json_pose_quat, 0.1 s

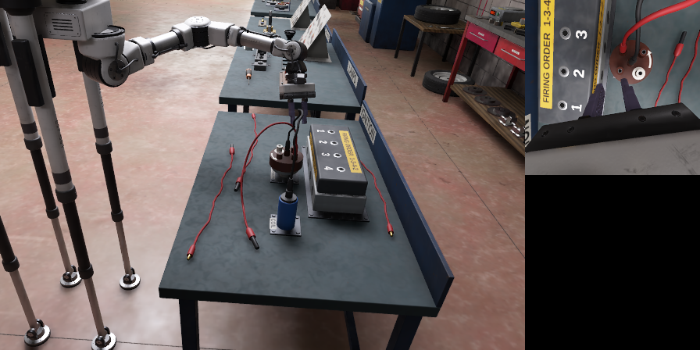R 840 58 965, 13 -37 -92, -94 -33 0, 30. Base. Camera 732 -1163 1502, 0 85 -53, 100 4 6
{"arm": {"position": [0.840, 0.058, 0.965], "rotation": [0.113, 0.799, -0.567, 0.164], "gripper": 0.030}, "base": [0.000, 0.000, 0.000]}

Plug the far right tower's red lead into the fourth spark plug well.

{"arm": {"position": [0.832, 0.060, 0.965], "rotation": [0.078, 0.846, -0.510, 0.135]}}
